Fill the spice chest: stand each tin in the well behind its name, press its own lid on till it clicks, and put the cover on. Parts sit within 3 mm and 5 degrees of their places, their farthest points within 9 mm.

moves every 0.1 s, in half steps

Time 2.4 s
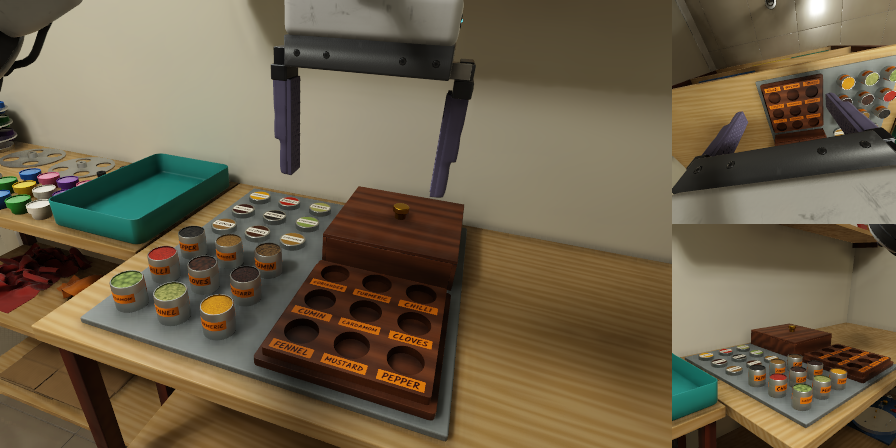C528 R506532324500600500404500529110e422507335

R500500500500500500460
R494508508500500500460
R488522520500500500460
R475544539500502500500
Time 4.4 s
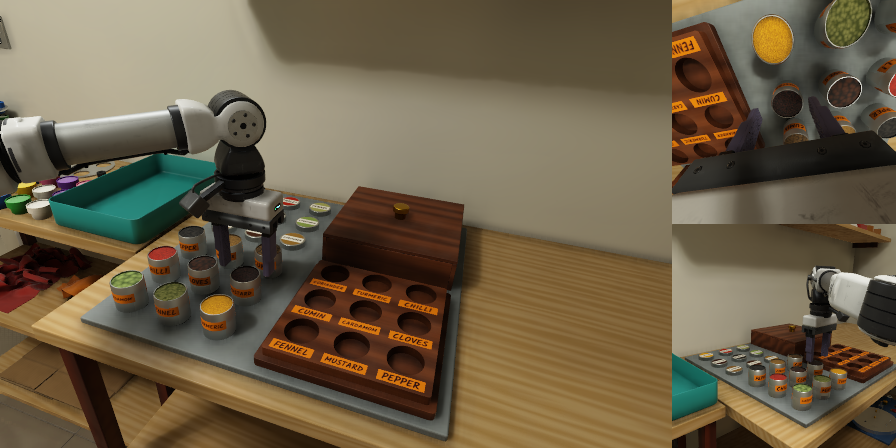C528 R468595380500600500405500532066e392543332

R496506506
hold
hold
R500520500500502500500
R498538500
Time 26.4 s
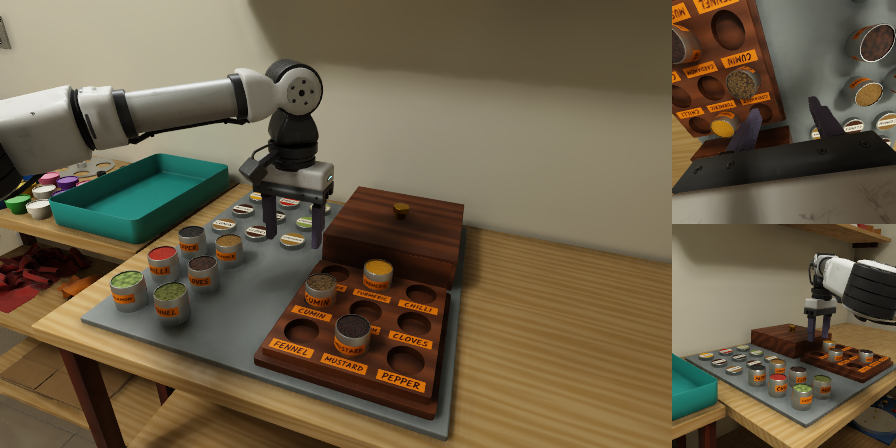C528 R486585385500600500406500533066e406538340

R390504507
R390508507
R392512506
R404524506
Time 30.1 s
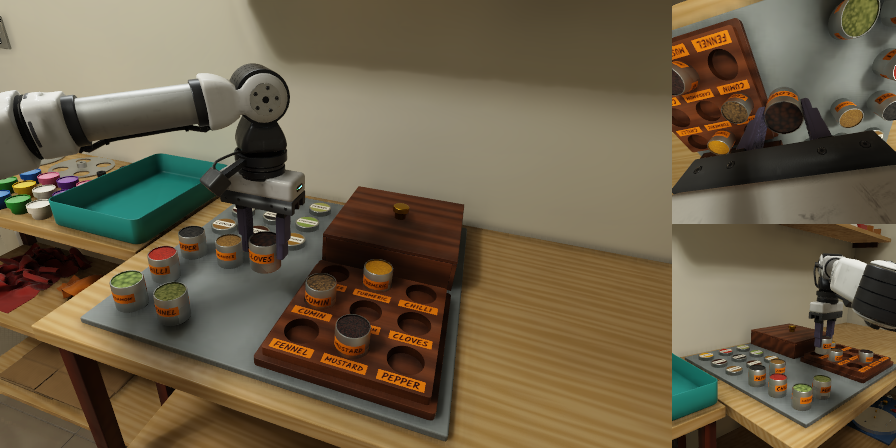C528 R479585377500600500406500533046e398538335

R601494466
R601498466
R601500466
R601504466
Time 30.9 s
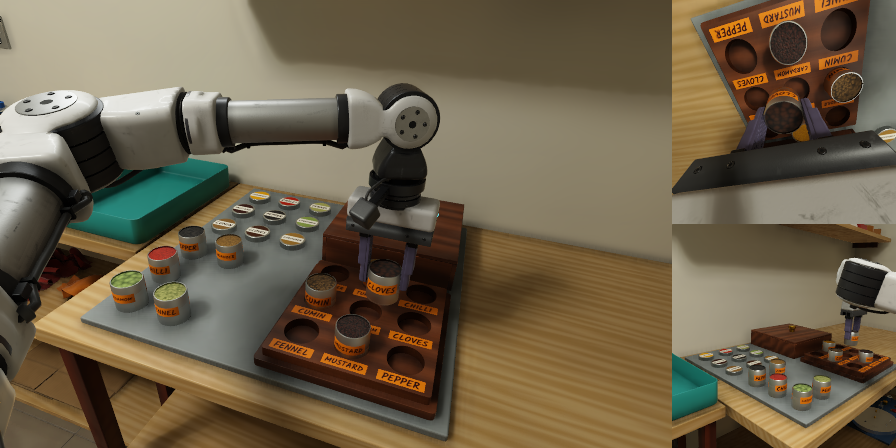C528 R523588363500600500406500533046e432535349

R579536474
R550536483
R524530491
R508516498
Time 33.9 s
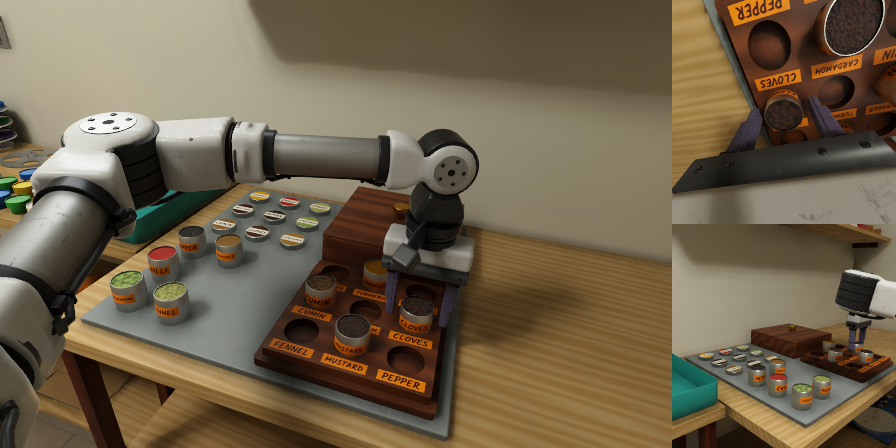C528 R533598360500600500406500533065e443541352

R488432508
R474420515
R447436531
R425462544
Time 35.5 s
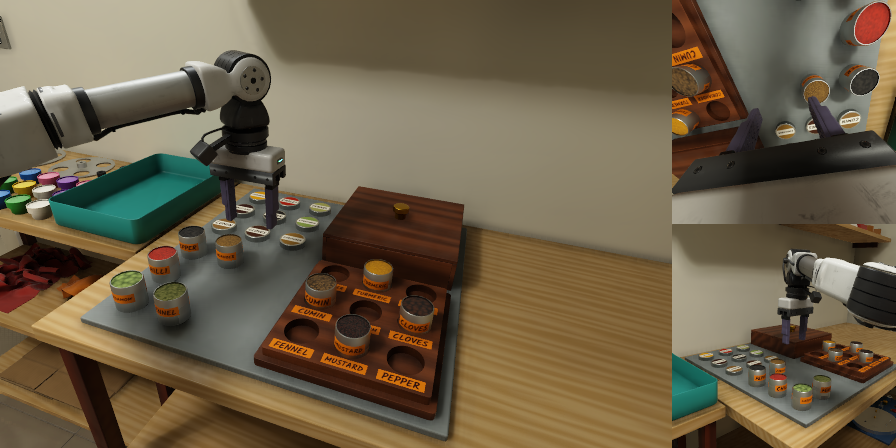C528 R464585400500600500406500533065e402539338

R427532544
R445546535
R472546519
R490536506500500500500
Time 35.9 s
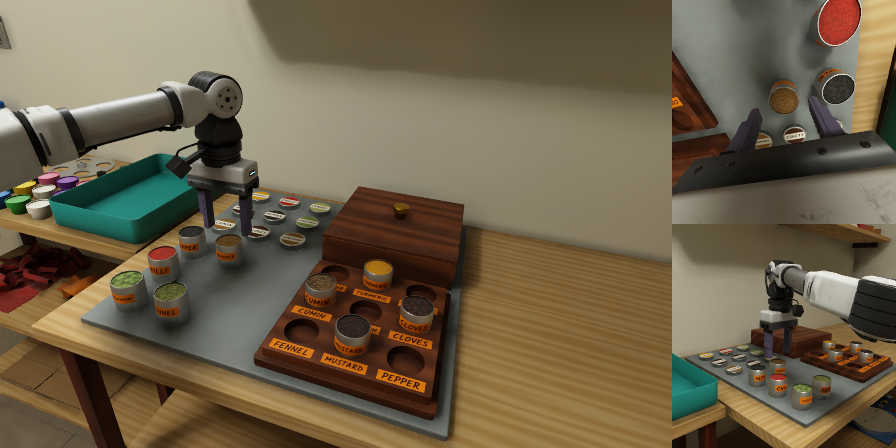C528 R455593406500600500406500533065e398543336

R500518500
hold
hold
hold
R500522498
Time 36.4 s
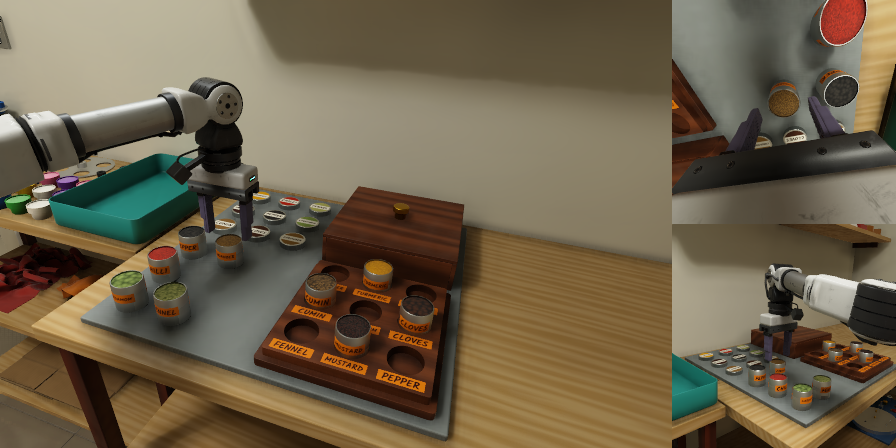C528 R455595406500600500406500533065e398545336

R500542498
R500544500
R500532500
R500518500
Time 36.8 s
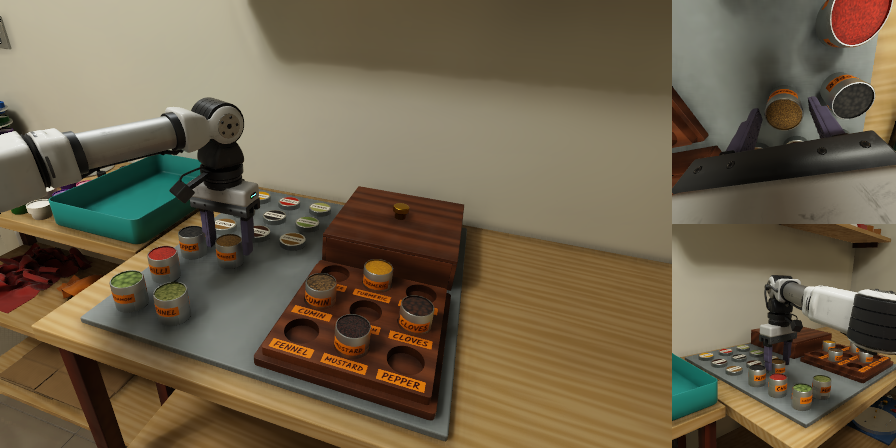C528 R455602406500600500406500534065e397549336

R500506500
hold
R500500500500500500465
hold
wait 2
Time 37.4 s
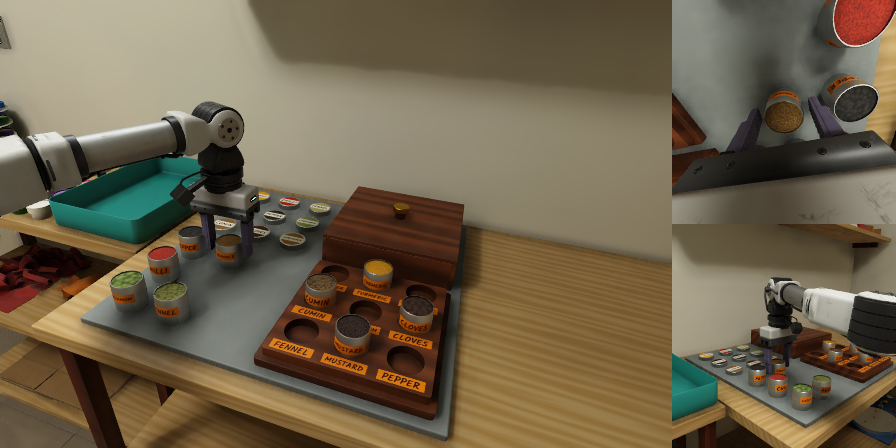C528 R454604406500600500406500533060e397549336

hold
hold
hold
hold
R508482496
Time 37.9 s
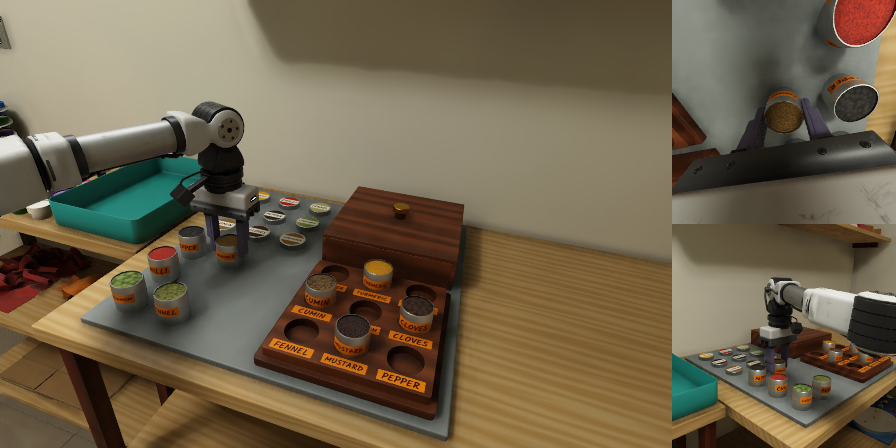C528 R454604406500600500406500533046e397549336

R522464493
R552458483
R581462472
R599476466
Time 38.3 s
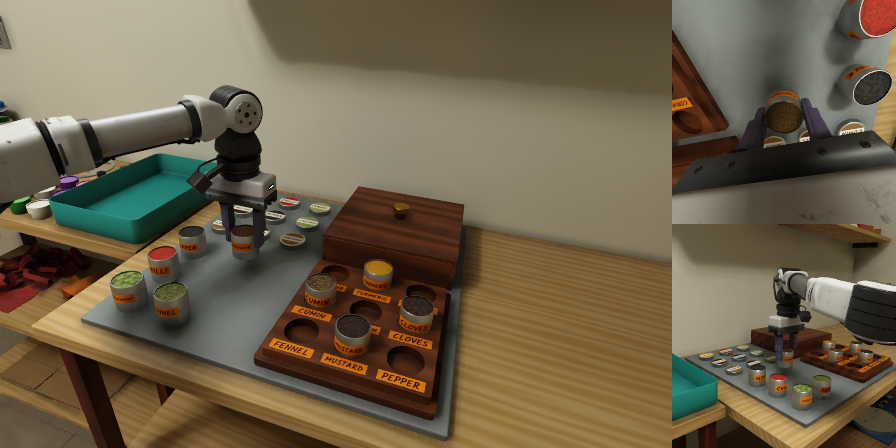C528 R465596402500600500406500533046e402545339

R603488466
R605496466
R605498466e559502527
R601502466e559506525
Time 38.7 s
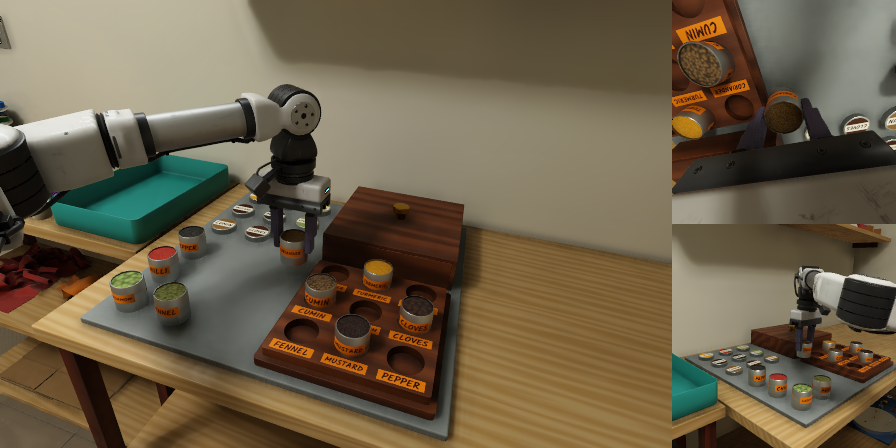C528 R488594395500600500406500533046e414543345

R591504468
R567504478
R542504487
R520502494
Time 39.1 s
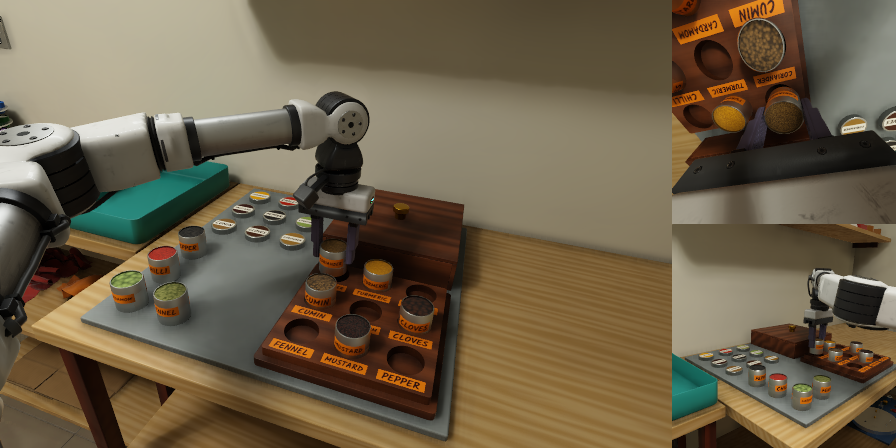C528 R503595390500600500406500533046e424544349

hold
hold
hold
R498502498
R498504498
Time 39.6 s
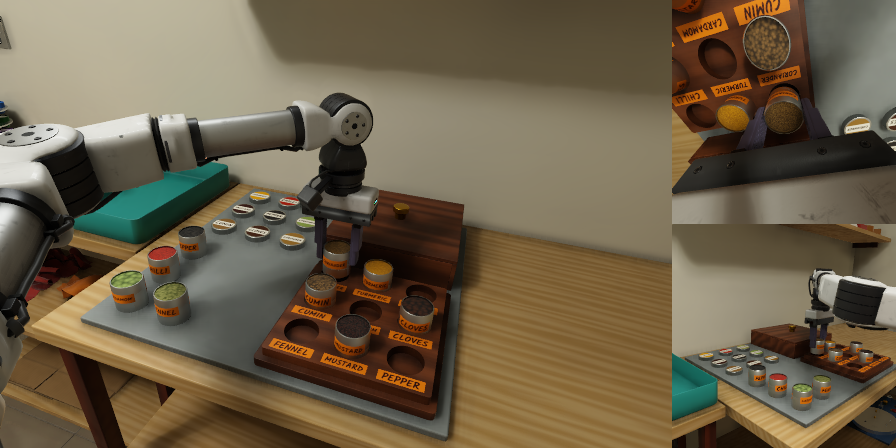C528 R504596390501600500406501533046e424544349

R498508498
R500510500
R500510500
R500510500
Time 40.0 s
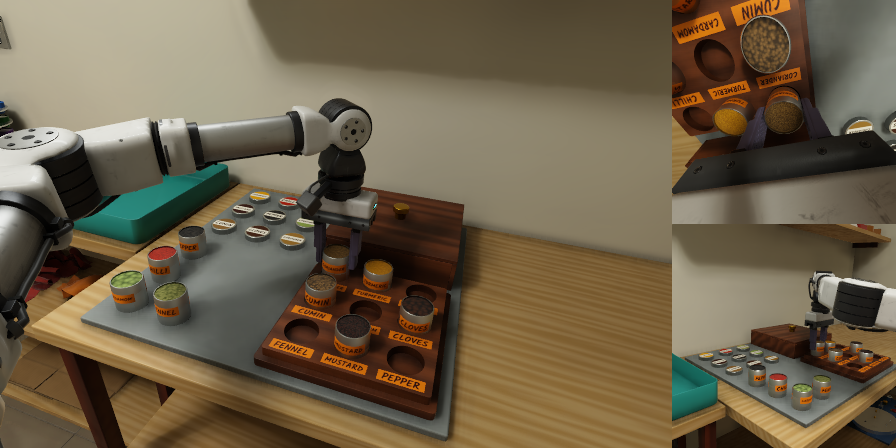C528 R504598390500600500406501533046e424545349

R500510500
R500512500
R500512500
R500508500
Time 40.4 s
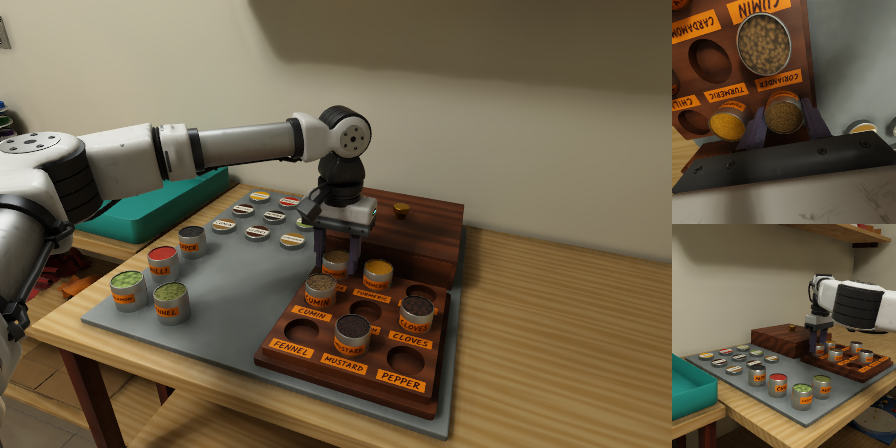C528 R504600390500600500406501533046e423546349

R500504500
hold
hold
R500502500500500500519
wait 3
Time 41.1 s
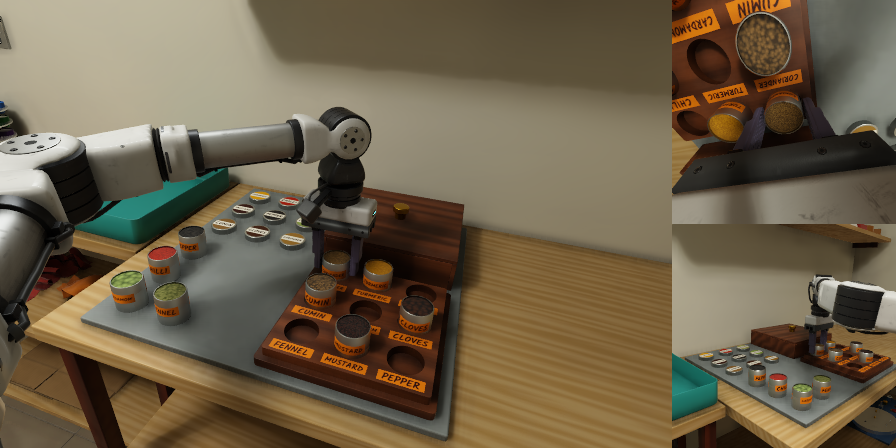C528 R504601390500600500406501534059e423546349

R500502500
hold
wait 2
R500480500
R498458498
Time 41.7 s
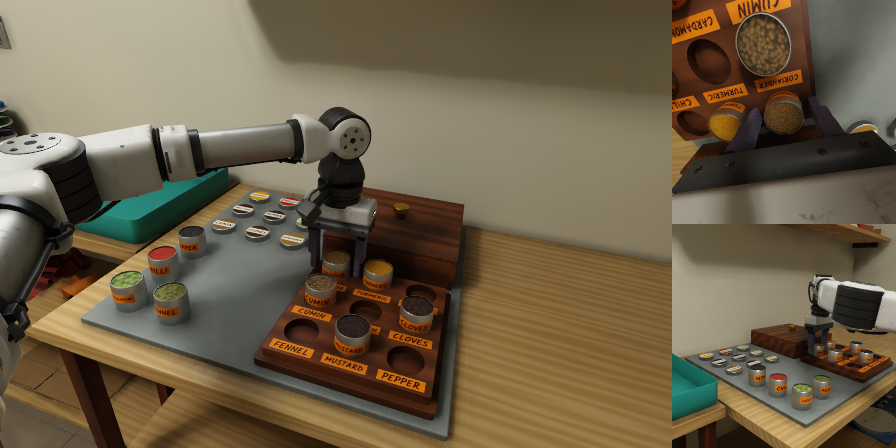C528 R504599390501600500406501533065e423546349

R488442496
R474438491
R444454481
R417474472
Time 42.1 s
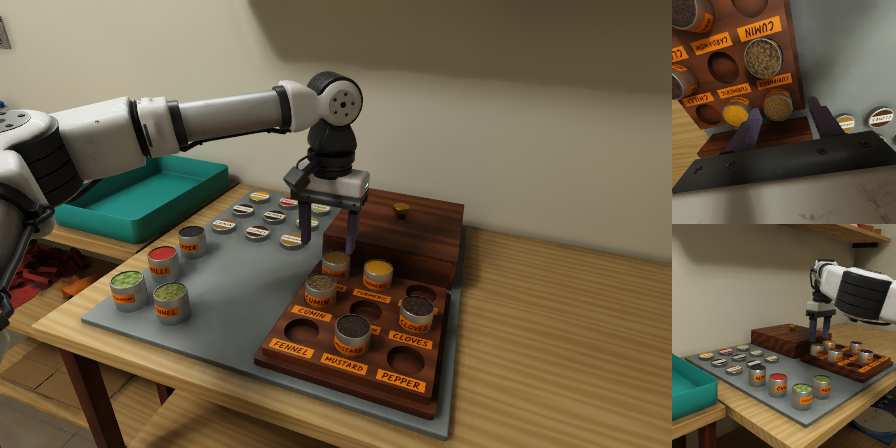C528 R498588387501600500406500533065e418540346

R401490468
R399498466
R399500466
R399500466
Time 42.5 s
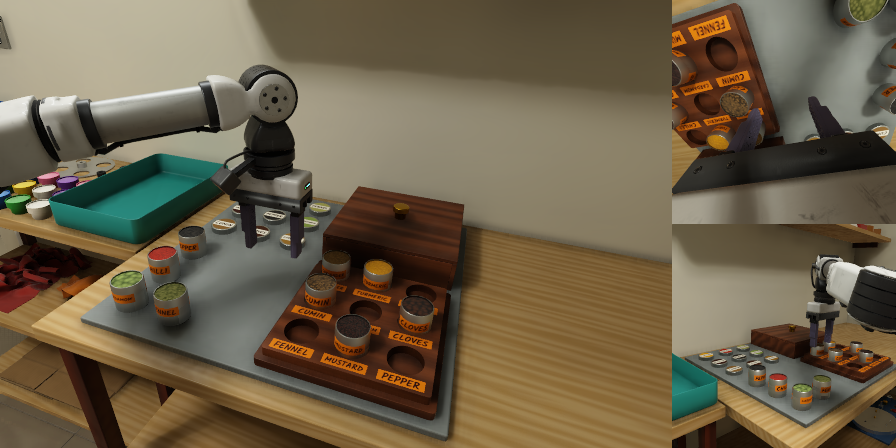C528 R476586380501600500406501533065e398540336

R397502466
R399502468500500502500
R401504468
R405510468
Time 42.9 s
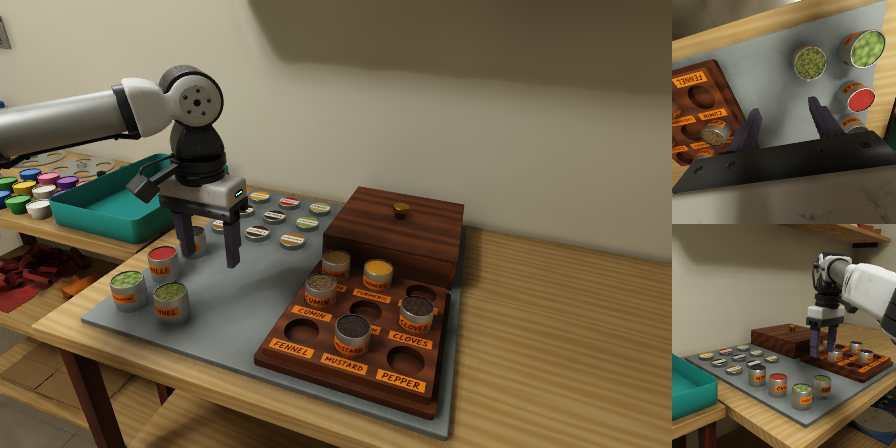C528 R457586373500600501406500534065e381542321

R423522474
R446532483
R472536491
R492534498
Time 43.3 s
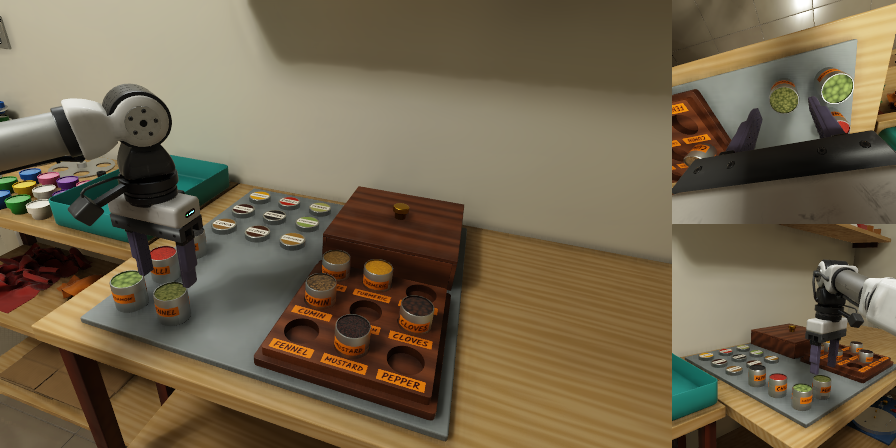C528 R442592368500600500406500533065e373547310

R500520500
hold
hold
hold
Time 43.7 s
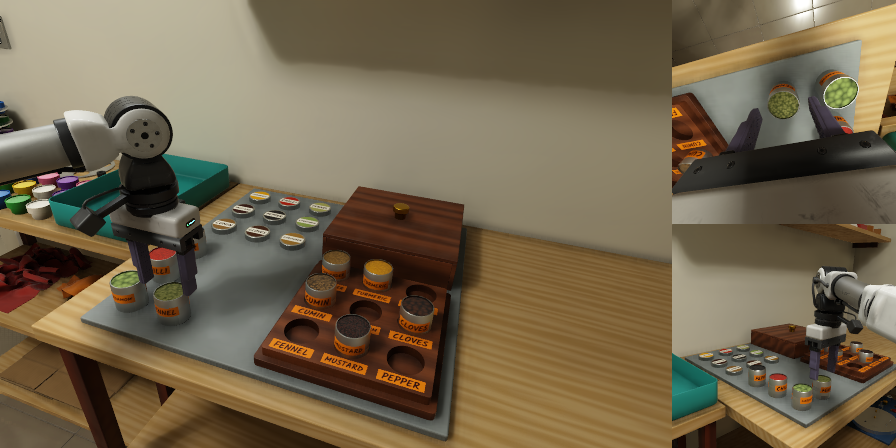C528 R441595368500600500406500533065e373548310

R502520500
R502540500
R502542500
R502532500
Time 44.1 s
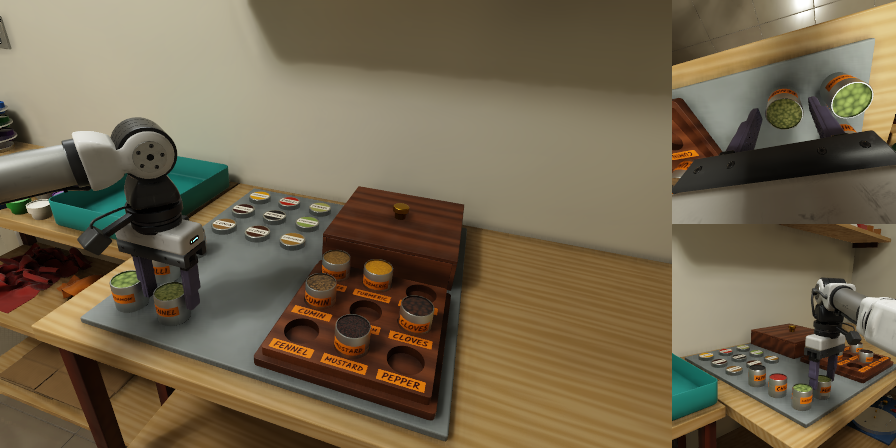C528 R442602368500600500406500534065e373551310

R500518500
hold
hold
R500500500500500500464
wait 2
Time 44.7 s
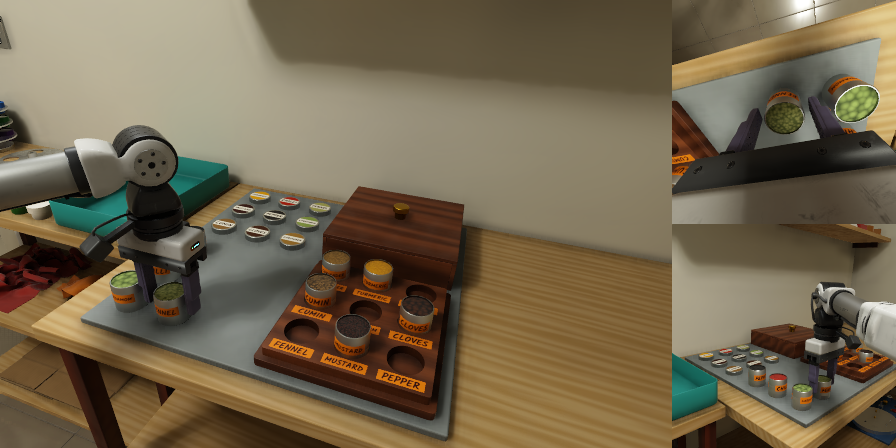C528 R442604368500600500406500534065e373552310

hold
hold
hold
hold
hold
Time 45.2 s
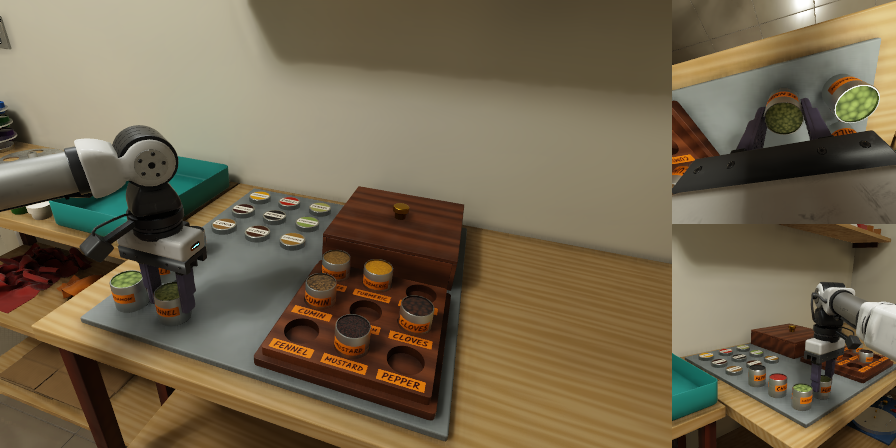C528 R442604368500600500406500534046e373552310

R508482498
R520464494
R550458485
R581462478
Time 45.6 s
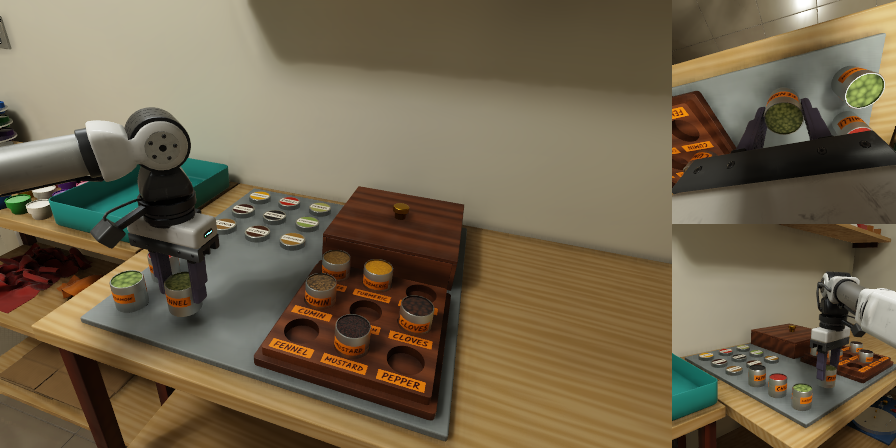C528 R450597366500600500406500533046e375549313

R599474472
R605488470
R605496470
R603500470e565498561
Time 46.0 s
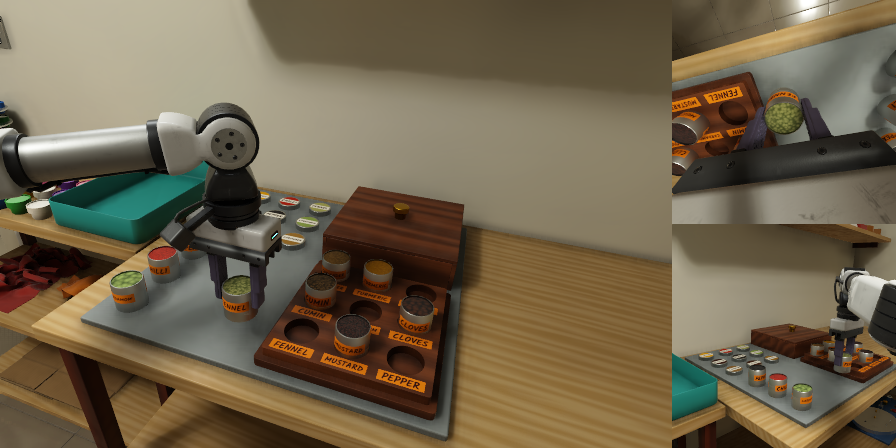C528 R470594360500600500406500533046e387544327

R599502472
R593502474
R568504480
R542504487
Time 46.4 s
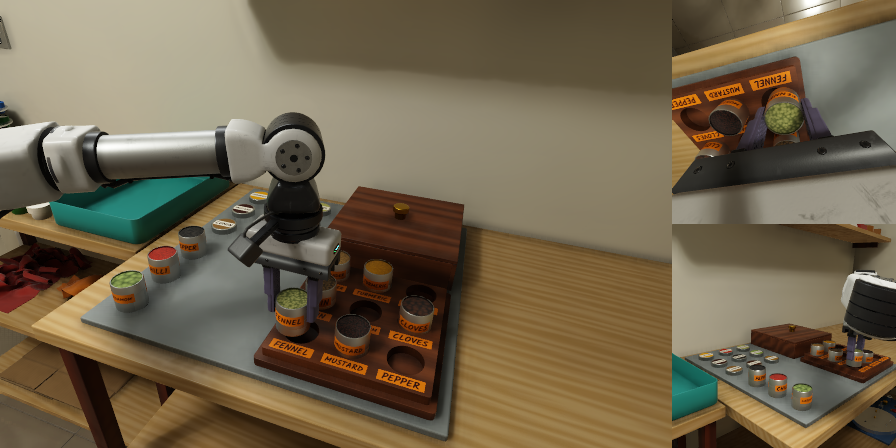C528 R490595355500600500406500534046e401544338

R518502494
hold
hold
R500500500
R502502500
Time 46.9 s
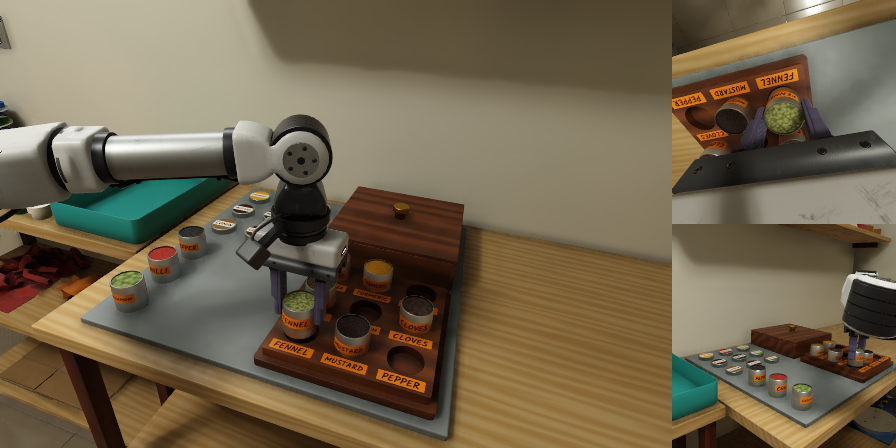C528 R491595354500600500406500534046e403544339

R504504500
R504508500
R502510500
R500510500
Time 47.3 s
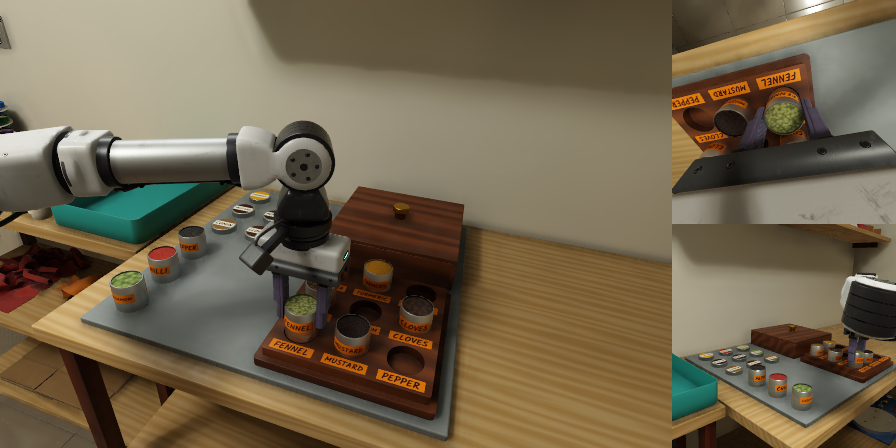C528 R492597354500600500406500533046e403544340

R500510500
R500510500
R500512500
R500512500
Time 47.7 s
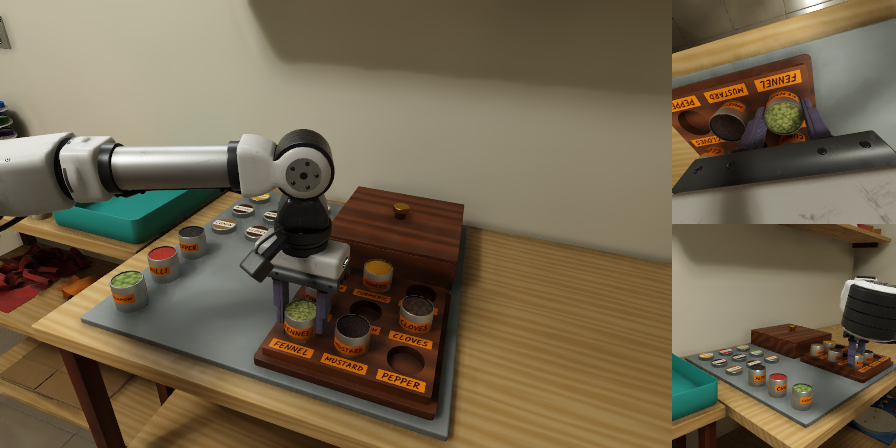C528 R492599355500600500406500534046e403545340

R500508500
hold
hold
R500500498500500500519
hold
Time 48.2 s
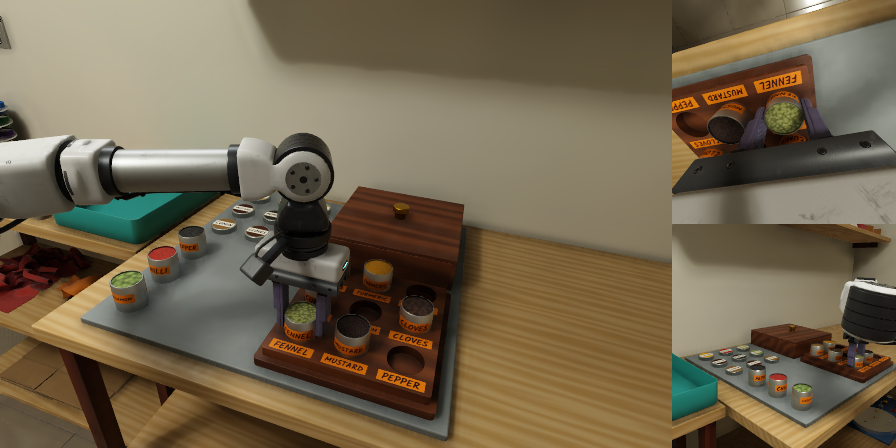C528 R492601354500600500406500534046e403546340

R500500500
hold
hold
hold
R500482500
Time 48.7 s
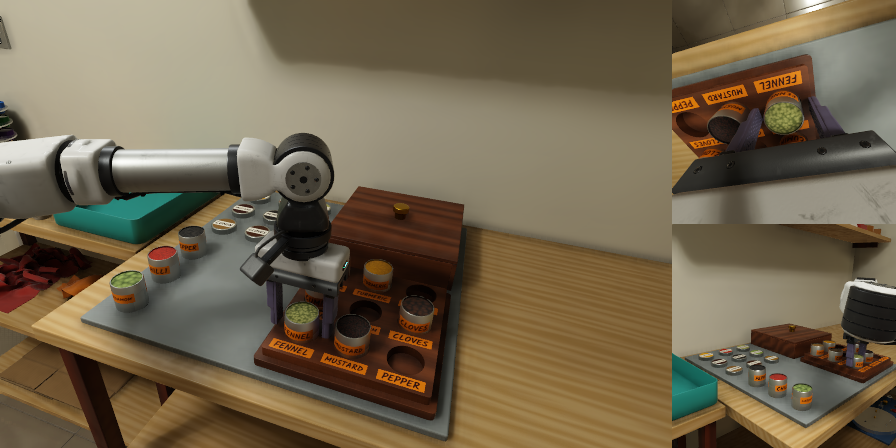C528 R492601354500600500406500534065e403546340

R498462500
R492444504
R482436512
R455452529500498500500
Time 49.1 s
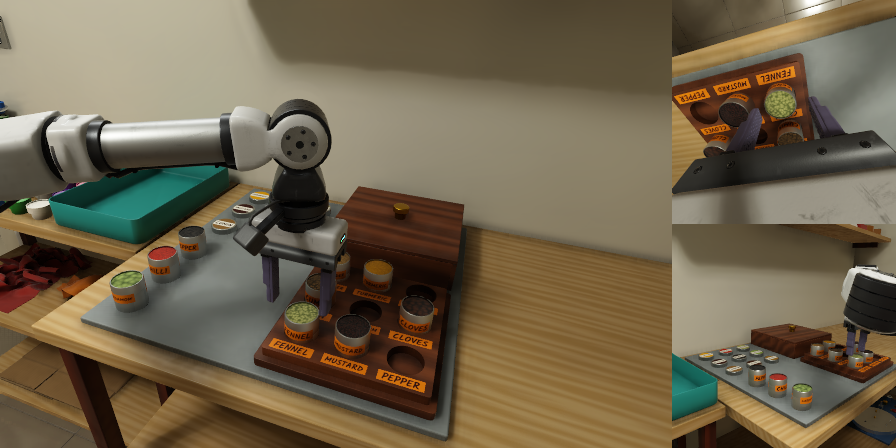C528 R490590356500600500406500534065e402541338

R429474546
R417490554500498500500
R415498556500498500500
R415500556
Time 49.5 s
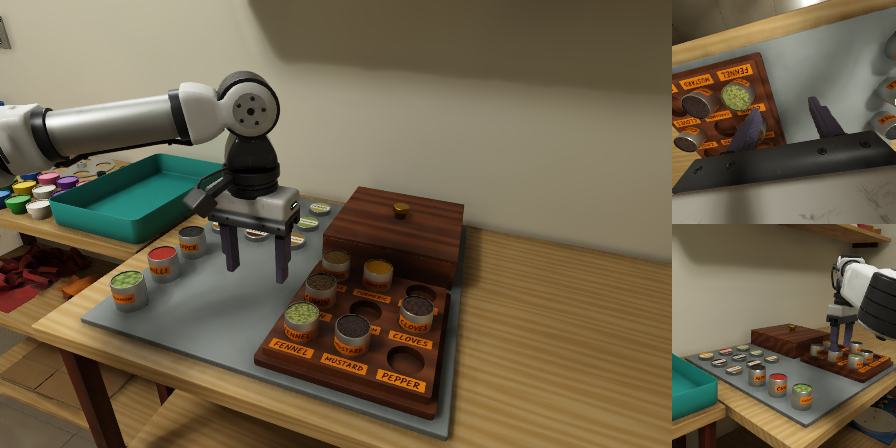C528 R473586366501600500405501532065e391542331

R415500556500498500500
R415502554e467480463
R415502554e471470463
R415500556e477492473
